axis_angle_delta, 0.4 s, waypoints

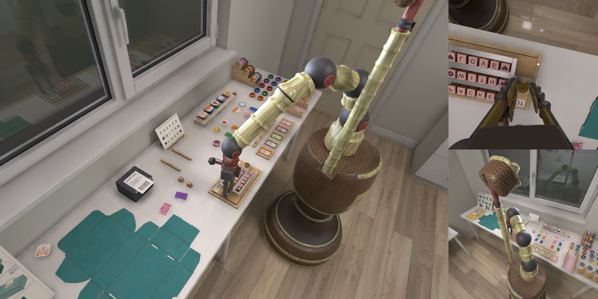R 208 601 54, 0 -1 -100, -54 84 -1, 29. Base. Camera -306 1141 1085, 50 -48 -72, -64 -77 7

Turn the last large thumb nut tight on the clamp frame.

position: 0.0 0.0 -0.1; rotation: -0.10 0.05 -0.99 0.5; gripper: 1.7
base: 0.0 0.0 0.0
